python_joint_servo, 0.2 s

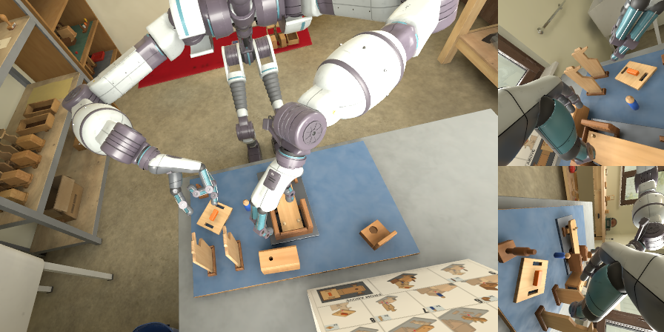R joints 99 65 -52 112 99 -48 -80, 784 -235 150, 75 14 -64, -18 98 0, 32, tips 22 22 154, 22 94 155, 8 54 93. L joints 144 29 -104 93 87 -49 15, 846 -36 136, 12 9 -99, -64 77 -1, 82, tips 21 -7 153, 30 -109 155, 6 -109 154. Torso joints 272. Base. Camera 1094 -40 771, -54 -6 -84, 15 97 -17
right.servo_j([1.734, 1.140, -0.915, 1.949, 1.733, -0.842, -1.400])
right.gripper.move(0.032)
right.move_thumb(0.022, 0.022, 0.154)
right.move_index(0.022, 0.094, 0.155)
right.move_middle(0.008, 0.054, 0.093)
left.servo_j([2.510, 0.508, -1.824, 1.623, 1.513, -0.852, 0.267])
left.gripper.move(0.082)
left.move_thumb(0.021, -0.007, 0.153)
left.move_index(0.030, -0.109, 0.155)
left.move_middle(0.006, -0.109, 0.154)
torso.move(0.272)
base.move(0.000, 0.000, 0.000)

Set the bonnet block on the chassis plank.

left.servo_j([2.542, 0.437, -1.866, 1.586, 1.378, -0.913, 0.504])
left.move_index(0.030, -0.108, 0.155)
left.move_middle(0.006, -0.110, 0.154)
